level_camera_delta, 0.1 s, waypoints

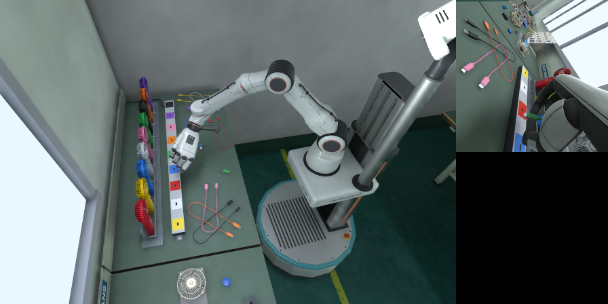R -235 1053 777, -45 88 -17, -5 -22 -98, 0, tips 25 52 154, 26 80 156, 9 64 89, -14 61 79, -31 59 72. Base. Camera 1137, -1 77 64, 100 1 0

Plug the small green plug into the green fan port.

R491487516479528505501t502513494i503487493m500500500r500500501l501500501 B500500500
